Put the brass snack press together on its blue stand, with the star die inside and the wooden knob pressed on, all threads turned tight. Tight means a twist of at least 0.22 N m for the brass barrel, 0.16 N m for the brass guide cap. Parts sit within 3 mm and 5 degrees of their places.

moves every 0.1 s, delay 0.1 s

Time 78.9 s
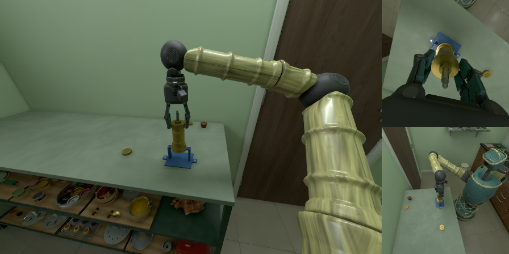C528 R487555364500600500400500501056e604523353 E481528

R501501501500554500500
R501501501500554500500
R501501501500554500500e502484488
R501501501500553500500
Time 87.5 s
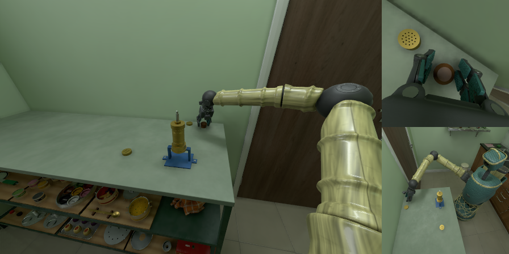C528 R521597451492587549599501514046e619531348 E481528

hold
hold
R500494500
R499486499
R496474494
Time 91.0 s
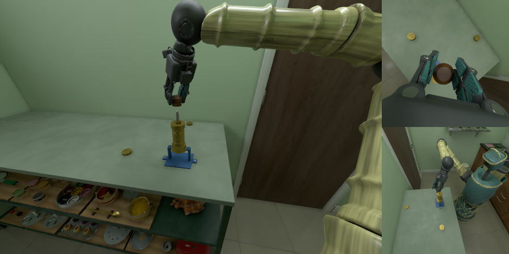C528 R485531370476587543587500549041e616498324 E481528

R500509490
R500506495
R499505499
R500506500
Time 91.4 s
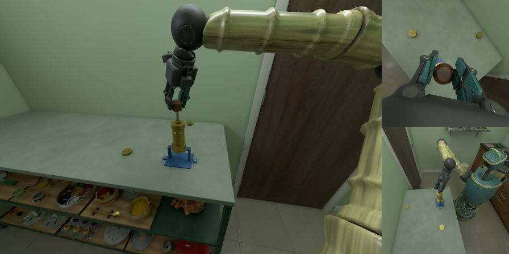C528 R486535366476587543587500549041e618499324 E481528

R500505500
R500504500
R499503500
hold
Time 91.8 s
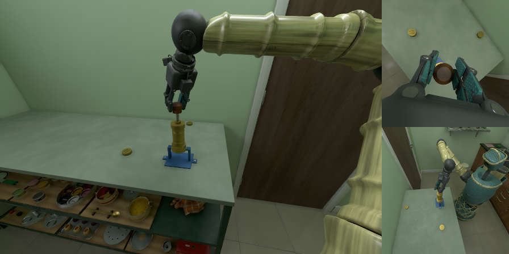C528 R486537367476587543587500549041e618499324 E481528

hold
hold
R500501500
R500503500
R500504500
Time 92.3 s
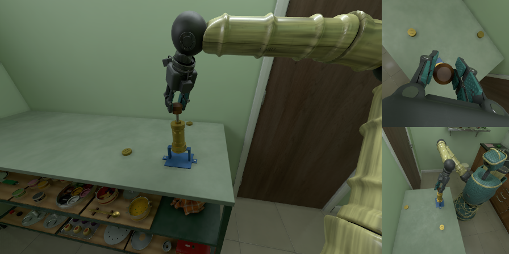C528 R486538367476587543587500549041e618500324 E481528

R500504499
R499506500
R499508500
R499510500
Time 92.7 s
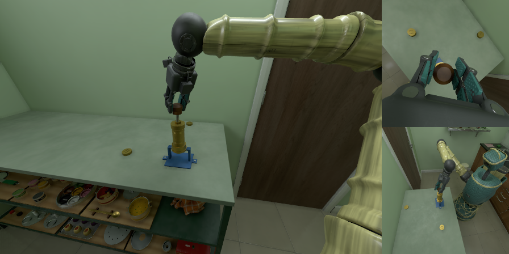C528 R486538367476587543587500549041e618500325 E481528

R499511500
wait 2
R499508501
R499505501
R499503501
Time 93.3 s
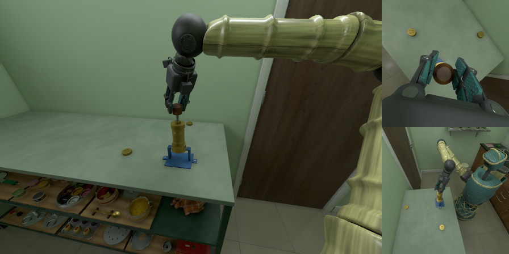C528 R486538366476587543587500549041e618500325 E481528

R499500500
R499498500
R500496500
R500495500
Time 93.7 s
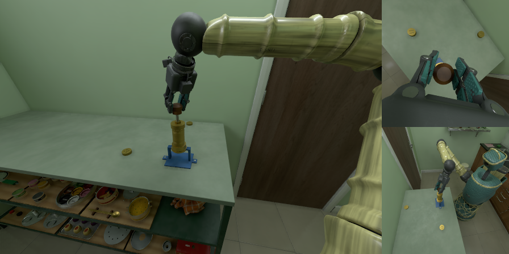C528 R486538366476587543587500549041e618499324 E481528

hold
hold
hold
R500500499
R500502499
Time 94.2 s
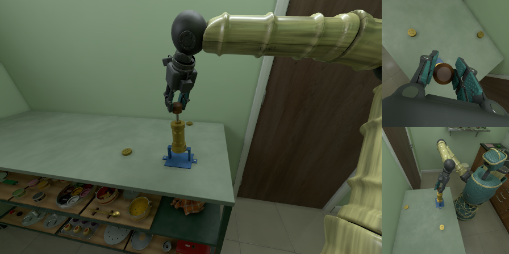C528 R486537367476587543587500549041e618499324 E481528

R500502500
R500502500500500500520
hold
hold
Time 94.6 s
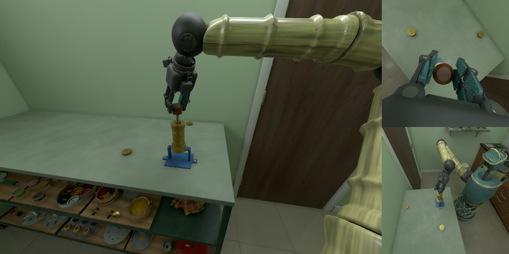C528 R486538367476587543587500549051e618500324 E481528

hold
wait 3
R500496498
R502491495
R504483490
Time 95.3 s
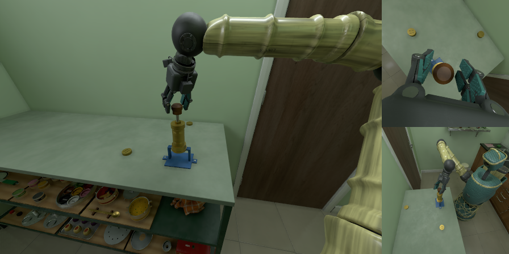C528 R486538366476587543587500549061e618499324 E481528

R507475486
R510470481e508498491
R513468476e509506499
R515471472e511507497
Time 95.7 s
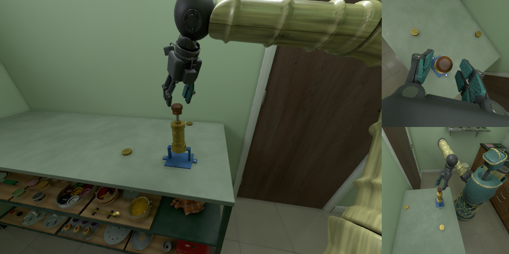C528 R489528361476587543587500549061e621498320 E481528

R516475470e511507497
R516479469e510508499
R514484472e510506497
R511491480
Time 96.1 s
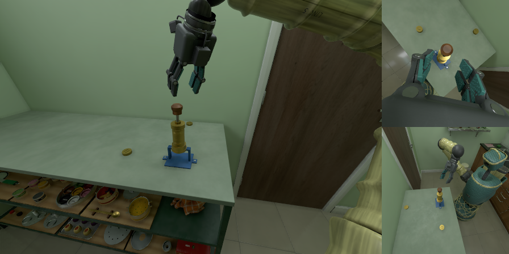C528 R496517348475587543587500549061e625502320 E481528

R507495486
R503498492
hold
R499500500
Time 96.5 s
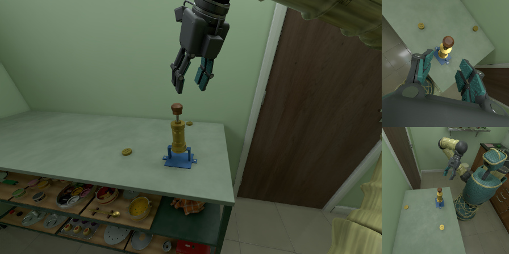C528 R500514342476587543587500549061e628502317 E481528

hold
hold
hold
hold
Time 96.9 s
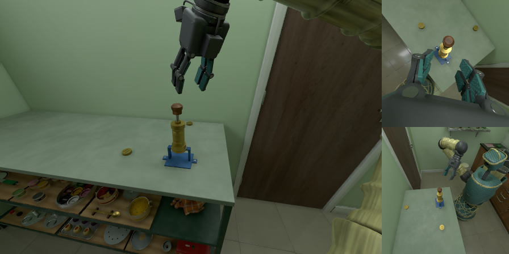C528 R500514342476587543587500549061e628502317 E481528

hold
hold
hold
hold
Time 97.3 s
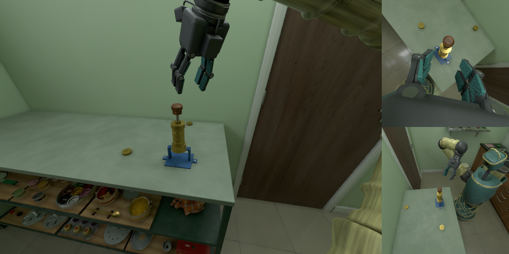C528 R500514342476587543587500549061e628502317 E481528

hold
hold
hold
hold
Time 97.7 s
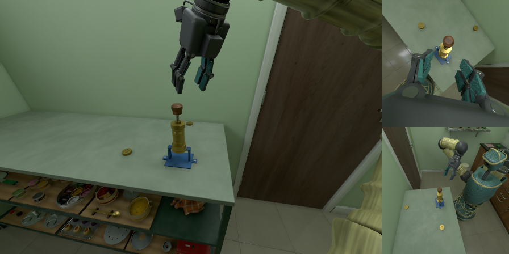C528 R500514342476587543587500549061e628502317 E481528

done
